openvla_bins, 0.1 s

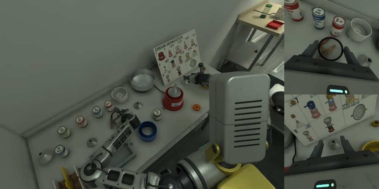R 343 -138 1083, -26 -23 94, 93 -32 18, 56. L -157 133 938, -53 -4 84, 70 -58 41, 82. Base. Camera 873, -6 -63 -78

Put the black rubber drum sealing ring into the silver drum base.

128 128 128 128 128 128 129 144 118 125 129 135 137 168 128 128 128
